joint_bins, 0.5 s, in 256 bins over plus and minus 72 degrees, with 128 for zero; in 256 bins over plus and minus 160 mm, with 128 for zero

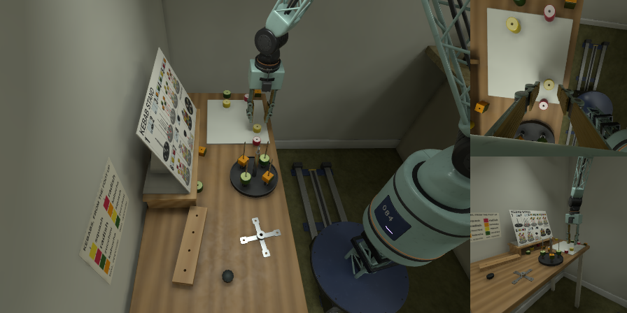R joints 51 39 117 1 24 51, 458 -522 94, 1 0 -100, -97 22 -1, 51. Torso joints 158. Base. Camera 821 286 874, -20 -61 -77, -96 26 5

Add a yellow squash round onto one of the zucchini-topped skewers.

128 132 129 128 123 128 74 128 128 128 128
